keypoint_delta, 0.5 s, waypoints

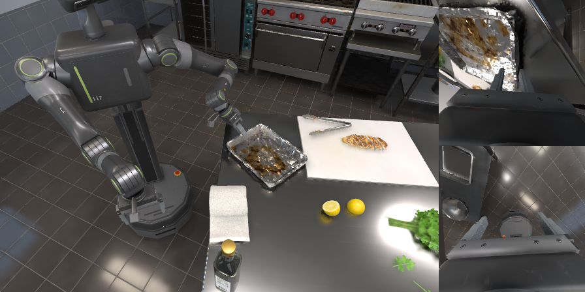R -260 763 394, 0 100 0, -94 0 -35, 110. L 93 787 815, 57 82 -10, -43 40 81, 32. Camera 834, -1 73 68, 100 1 0

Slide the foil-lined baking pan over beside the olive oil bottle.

R499500500501500500501500500 L518524498500500500500500500
